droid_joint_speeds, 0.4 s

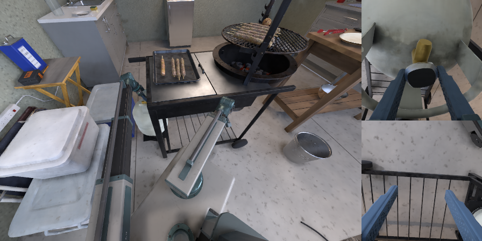R joints 88 2 7 0 -90 -42, 62 -579 606, 0 0 -100, 72 69 0, 80. L joints -44 237 232 17 -80 -74, 654 -514 620, -8 -33 -94, 90 -44 7, 51. Torso joints 356. Camera 3 -64 1298, 34 -50 -80, -83 -56 0

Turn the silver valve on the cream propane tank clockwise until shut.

[0.00, 0.000, 0.000, 0.00, 0.00, 0.00, 0.00, 0.00, 0.002, 0.002, 0.00, -0.01, -1.09, 0.49, 0.000]
